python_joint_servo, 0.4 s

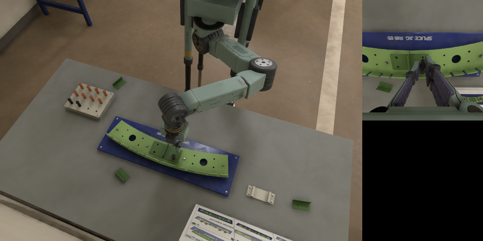R joints -54 107 77 93 72 101 137, 735 44 967, 0 0 -100, 0 100 0, 12. Torso joints 602. Base. Camera 1084 222 1823, -45 -20 -87, -36 93 -3
arm.servo_j([-0.946, 1.866, 1.349, 1.627, 1.257, 1.764, 2.393])
arm.gripper.move(0.012)
torso.move(0.602)
base.move(0.000, 0.000, 0.000)

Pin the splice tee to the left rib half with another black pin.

arm.servo_j([-0.948, 1.861, 1.352, 1.633, 1.262, 1.758, 2.390])
arm.gripper.move(0.009)
